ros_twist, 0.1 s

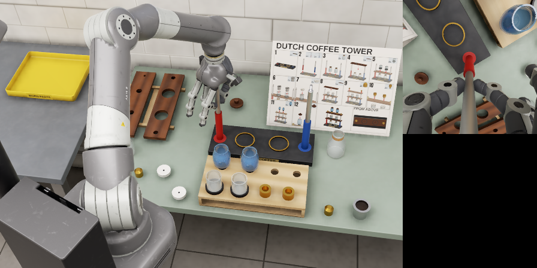R 671 132 205, -1 0 -100, -97 23 0, 9, tips 0 -19 175, 30 94 176, 0 14 178, -30 94 176. Base. Camera -382 -606 1451, 54 41 -74, 55 -83 -7

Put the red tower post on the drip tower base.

twist: {linear: {x: 0.003, y: 0.008, z: -0.001}, angular: {x: 0.01, y: 0.02, z: 0.09}}
gripper: {position: 0.000}
thumb: {thumb_x: 0.000, thumb_y: -0.102, thumb_z: 0.056}
index: {index_x: 0.000, index_y: 0.000, index_z: 0.000}
middle: {middle_x: 0.000, middle_y: 0.160, middle_z: 0.090}
ring: {ring_x: 0.000, ring_y: 0.000, ring_z: 0.000}
cmd_vel: {linear: {x: 0.000, y: 0.000}, angular: {z: 0.00}}
